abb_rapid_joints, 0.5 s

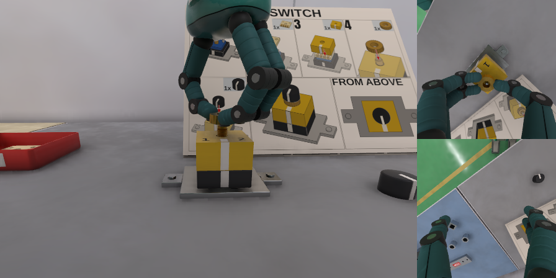R joints 134 80 -78 104 112 -100 -34, 489 -235 176, 0 0 -100, 0 100 0, 126, tips 0 -75 146, 12 74 147, -12 74 147. L joints 151 70 -107 134 -69 68 155, 367 125 69, 0 0 -100, 36 93 0, 18, tips 0 20 129, 12 -16 131, -12 -16 131. Torso joints 333. Base. Camera 172 43 104, 86 44 -24, 45 -89 0
T_ROB_R: MoveAbsJ [133.6,80.5,-77.9,104.4,112.0,-99.9,-34.5], vmax, fine, tool0;
T_ROB_R: g_MoveTo 126.1;
T_ROB_R: Set_thumb [0.0,-74.9,145.6];
T_ROB_R: Set_index [11.5,73.6,146.7];
T_ROB_R: Set_middle [-11.5,73.6,146.7];
T_ROB_L: MoveAbsJ [151.3,69.8,-106.8,134.1,-69.4,68.5,155.1], vmax, fine, tool0;
T_ROB_L: g_MoveTo 18.1;
T_ROB_L: Set_thumb [0.0,19.5,129.0];
T_ROB_L: Set_index [11.5,-15.6,130.9];
T_ROB_L: Set_middle [-11.5,-15.9,130.8];
Set_torso [333.4];
Set_base [0.0,0.0,0.0];

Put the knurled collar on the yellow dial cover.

T_ROB_L: MoveAbsJ [150.8,69.6,-107.1,134.3,-70.1,68.1,155.4], vmax, fine, tool0;
T_ROB_L: g_MoveTo 3.6;
T_ROB_L: Set_thumb [0.0,11.5,126.0];
T_ROB_L: Set_index [11.5,-6.6,125.9];
T_ROB_L: Set_middle [-11.5,-6.9,125.8];
Set_base [0.1,-0.1,0.0];
